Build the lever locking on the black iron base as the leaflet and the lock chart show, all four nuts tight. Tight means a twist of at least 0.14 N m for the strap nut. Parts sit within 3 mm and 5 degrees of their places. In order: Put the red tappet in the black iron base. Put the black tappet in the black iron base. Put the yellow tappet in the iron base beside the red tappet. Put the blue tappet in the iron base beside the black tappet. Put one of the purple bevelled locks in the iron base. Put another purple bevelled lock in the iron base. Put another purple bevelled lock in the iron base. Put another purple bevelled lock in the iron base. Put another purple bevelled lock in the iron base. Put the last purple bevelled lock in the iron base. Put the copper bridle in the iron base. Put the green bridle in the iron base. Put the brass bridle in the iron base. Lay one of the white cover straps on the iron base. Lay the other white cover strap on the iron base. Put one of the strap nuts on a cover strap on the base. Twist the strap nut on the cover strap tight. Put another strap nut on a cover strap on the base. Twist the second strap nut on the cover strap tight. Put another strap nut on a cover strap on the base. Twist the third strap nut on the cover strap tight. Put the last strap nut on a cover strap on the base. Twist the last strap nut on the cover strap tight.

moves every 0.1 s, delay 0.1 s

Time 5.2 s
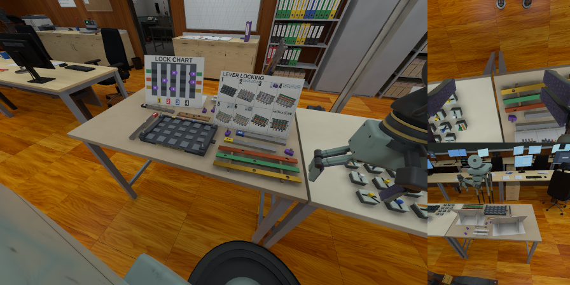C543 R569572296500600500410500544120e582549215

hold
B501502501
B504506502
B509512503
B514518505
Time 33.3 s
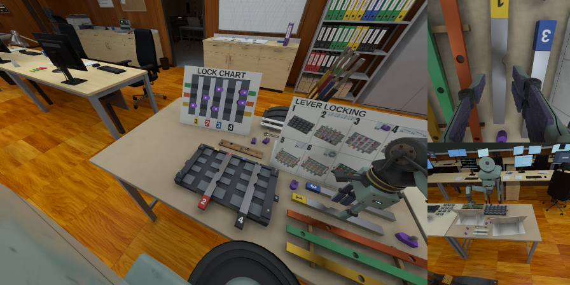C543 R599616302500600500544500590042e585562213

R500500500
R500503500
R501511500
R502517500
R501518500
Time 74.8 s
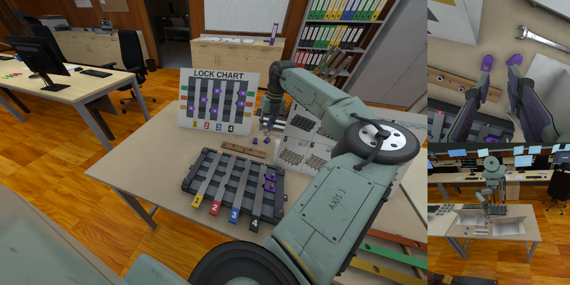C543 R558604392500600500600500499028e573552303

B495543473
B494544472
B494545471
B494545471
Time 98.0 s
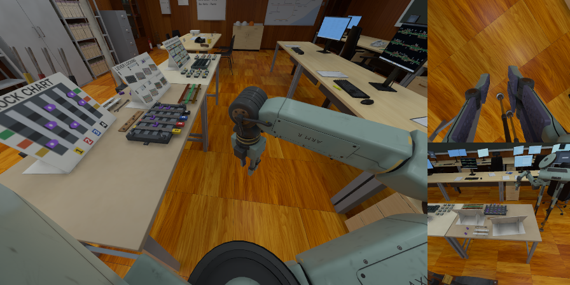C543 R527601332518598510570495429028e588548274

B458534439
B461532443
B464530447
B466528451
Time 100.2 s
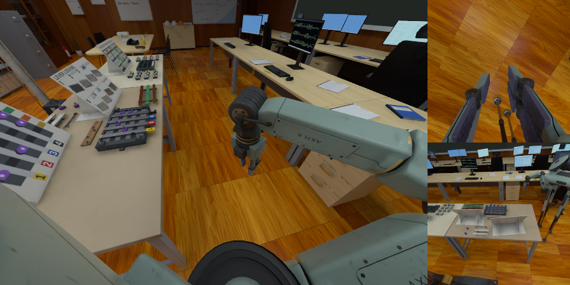C543 R527601332518598510570495429028e586548270

B488513502
B487515502
B485517502
B483519503
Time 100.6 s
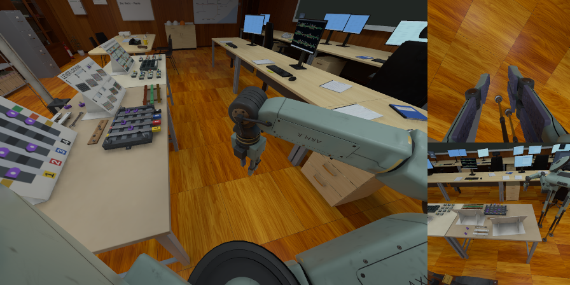C543 R527601332518598510570495429028e587548270

B481521503
B479523503
B477525503
B476527504
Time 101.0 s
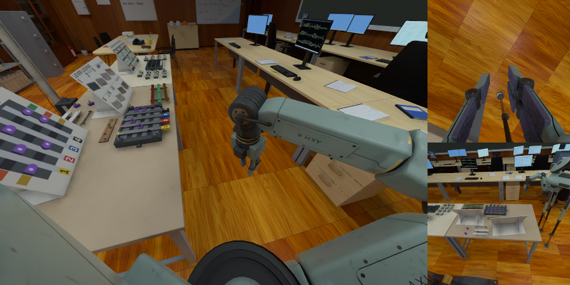C543 R527601332518598510570495429028e586548270

B474529505
B473530505
B470532504
B469533504
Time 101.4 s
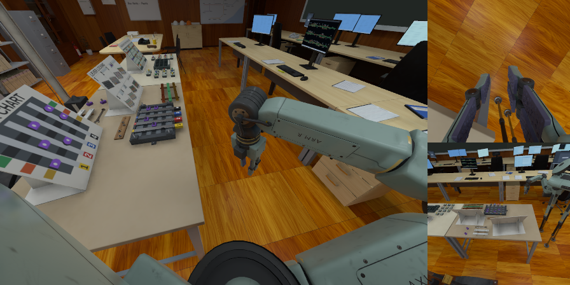C543 R527601332518598510570495429028e586548270

B468535505
B468537506
B466538505
B464539505
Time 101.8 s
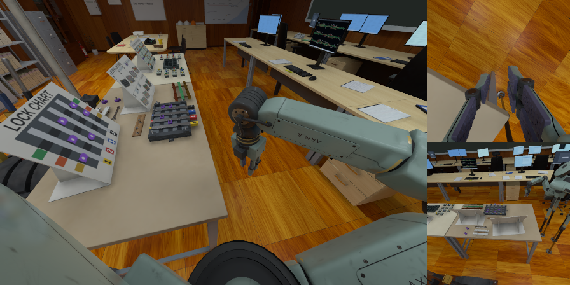C543 R527601332518598510570495429028e586548270

B463540506
B462542506
B461544506
B461543506
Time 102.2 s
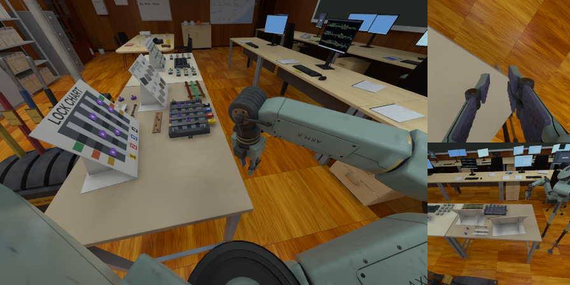C543 R527601332518598510570495429028e586548270

B459544507
B459544506
B459546506
B458546506
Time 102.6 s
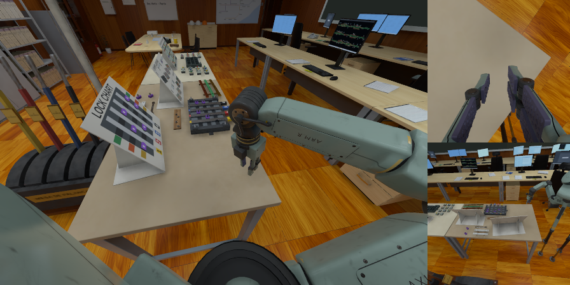C543 R527601332518598510570495429028e586548270

B457548507
B457548507
B457548507
B456548507
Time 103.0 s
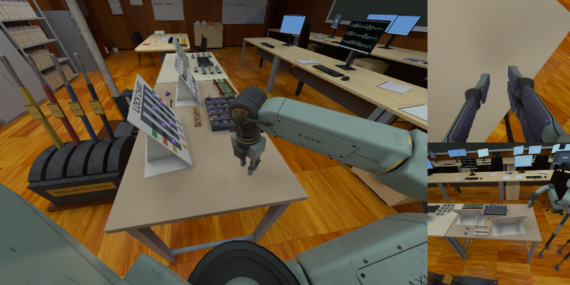C543 R527601332518598510570495429028e587548270

B456547507
B456547507
B457548507
B457548507
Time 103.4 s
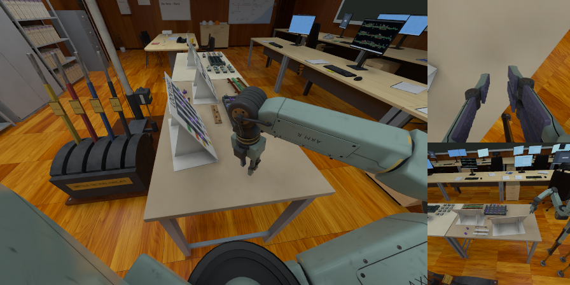C543 R527601332518598510570495429028e586548270

B458547506
B457547506
B457547506
B458545507
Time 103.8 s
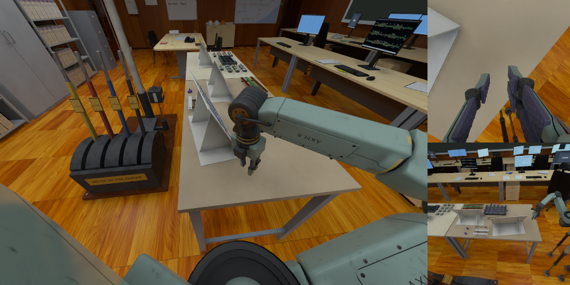C543 R527601332518598510570495429028e586548270

B460544507
B461543506
B462542506
B461543506
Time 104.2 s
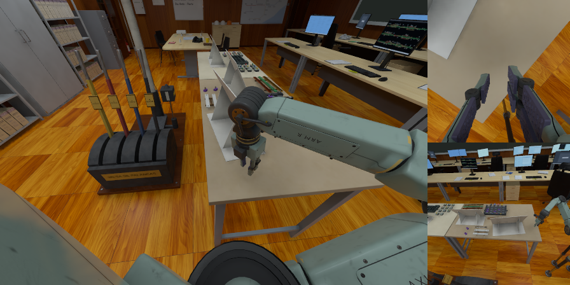C543 R527601332518598510570494429028e587548270

B463541506
B464540505
B465538505
B467536505
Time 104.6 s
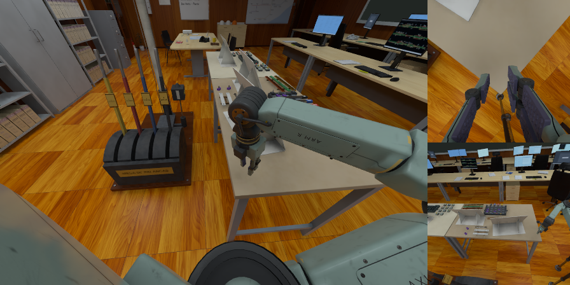C543 R527601332518598510570495429028e586548270

B468535505
B469535505
B470533505
B472531505
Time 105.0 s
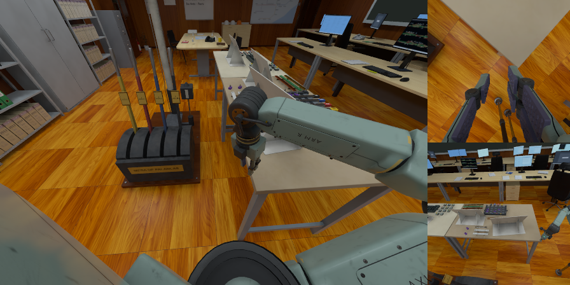C543 R527601332518598510570494429028e586548270

B473529504
B475527504
B477525503
B480523503
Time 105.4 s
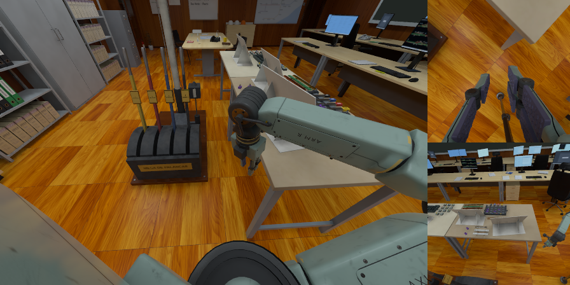C543 R527601332518598510570494429028e587548270

B481522503
B482520503
B484517503
B486515502
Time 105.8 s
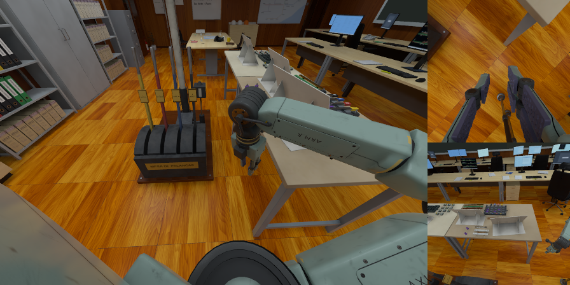C543 R527601332518598510570494429028e587548270

B488513502
B491511501
B492509501
B494507501
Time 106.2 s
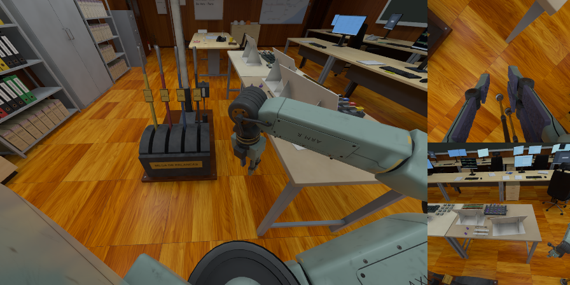C543 R527601332518598510570494429028e587548270

B496504501
hold
hold
hold
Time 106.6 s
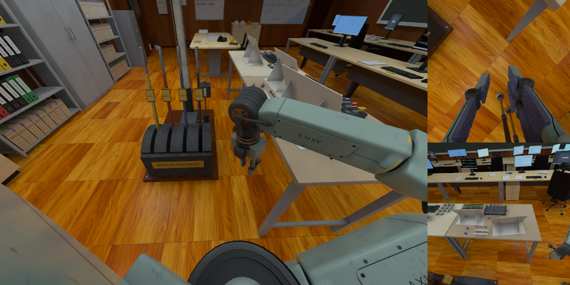C543 R527601332518598510570494429028e587548270

hold
hold
B502500501
B507501502
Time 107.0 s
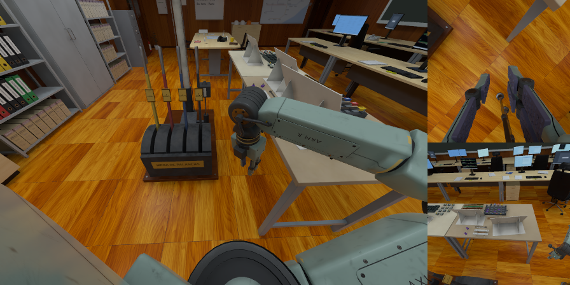C543 R527601332518598510570495429028e586548270

B513503504
B519505507
B526507509
B532508511
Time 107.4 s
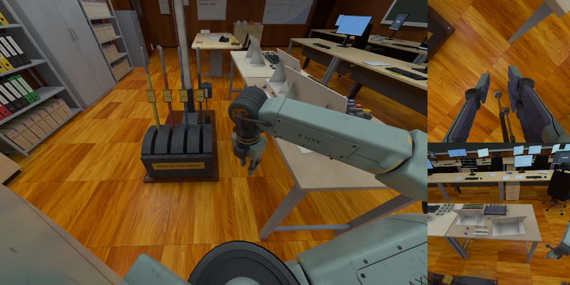C543 R527601332518598510570495429028e587548268

B538509513
B542510515
B548512517
B552513518
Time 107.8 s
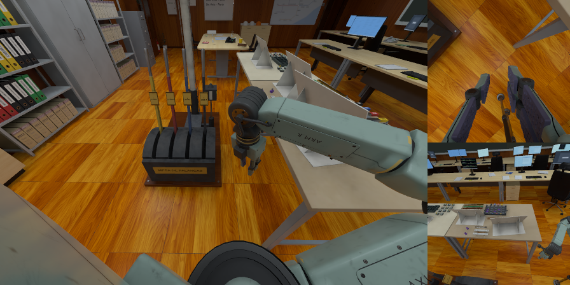C543 R527601332518598510570495429028e586548267

B557514520
B561515521
B564516522
B566517523
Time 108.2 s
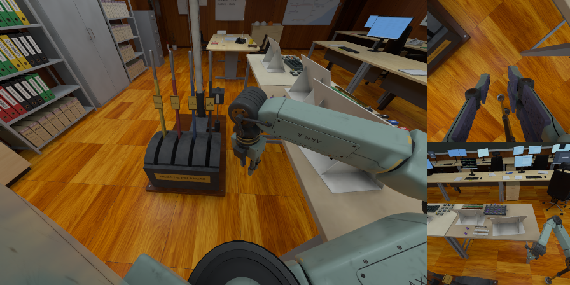C543 R527601332518598510570495429028e586548266

B569518525
B571518525
B572518525
B573519525
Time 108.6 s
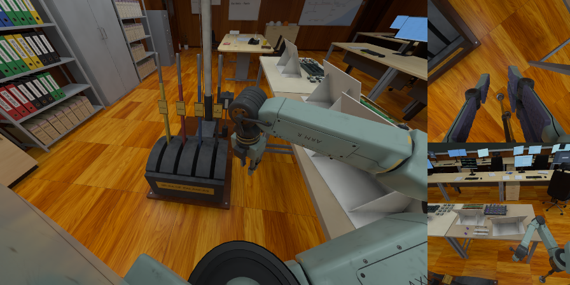C543 R527601332518598510570495429028e586548265

B573519526
B572518526
B571518525
B572518525
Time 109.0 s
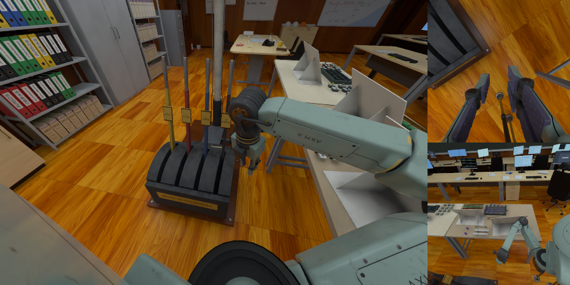C543 R527601332518598510570495429028e586548265

B569517524
B567517524
B564516522
B560515521
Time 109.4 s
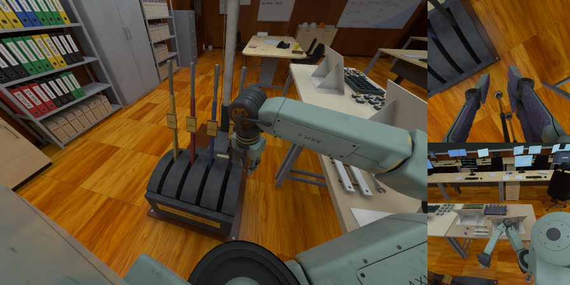C543 R527601332518598510570494429028e586548266

B556514520
B551513518
B547512516
B543511515
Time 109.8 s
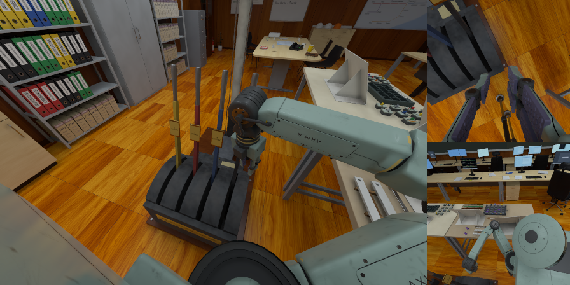C543 R527601332518598510570494429028e586548267

B537509513
B531507511
B525506509
B519504507
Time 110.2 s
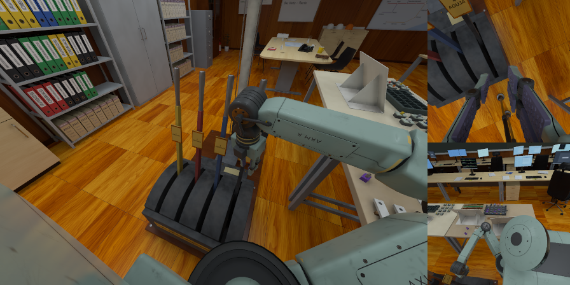C543 R527601332518598510570494429028e586548268

B513503504
B507501502
hold
hold
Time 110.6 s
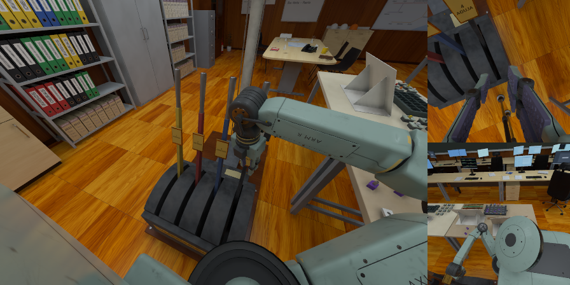C543 R527601332518598510570494429028e586548270

hold
hold
R502500500
R512499501
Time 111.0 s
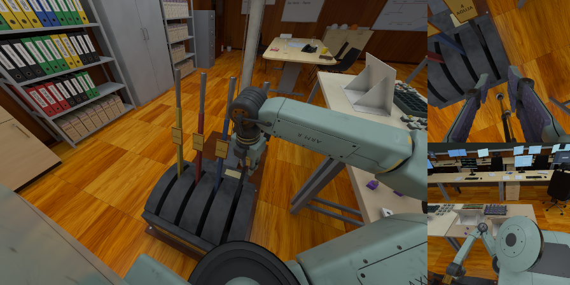C543 R527601332518598510570495429028e586548270

R525500502500501501500
R541502504499502502500
R554503505499502502500
R559503505499503502500
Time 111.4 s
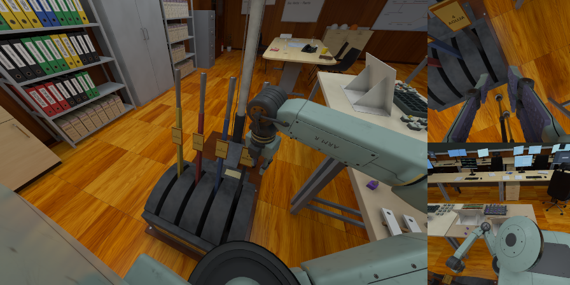C543 R540602333516598509569495428028e589552263

R561503505499503502500
R561503505499503502500e501500473
R561504505499503502500e499496478
R563503505499504502500e500502485
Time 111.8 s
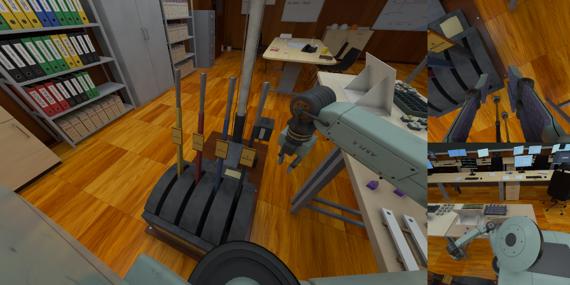C543 R565603335513599507566497425028e592557250

R563503505499504503500e502509493
R562503506499504502500e502509499
R562503505499504502500
R562504505499504502500
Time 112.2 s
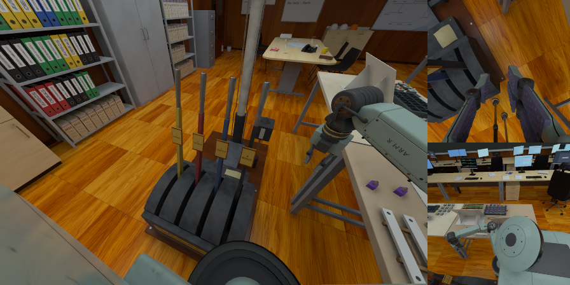C543 R592604338508600504562498421028e592559246

R562504505499503502500
R563505502499503502500
R562505498499503502500
R562506493499504502500
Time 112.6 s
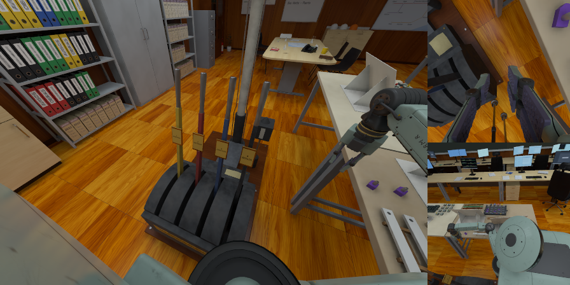C543 R618606338503600502558499418028e593562251

R559508489500503501500
R557509486500503501500
R554509484
R543506487500501500500
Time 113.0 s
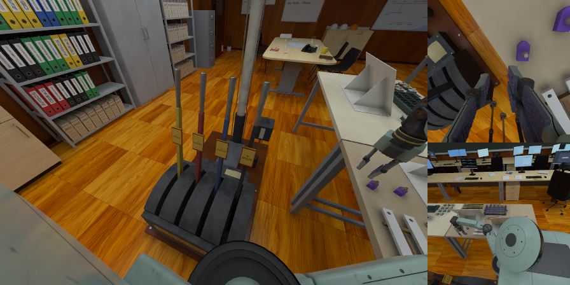C543 R642609333499600501554501416028e593564258

R530504491
R514502497
hold
hold
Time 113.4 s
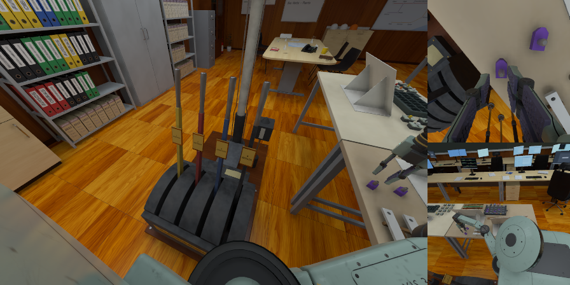C543 R653611329499600501554501416028e592565264

hold
R500511498
R500522495
R500525495
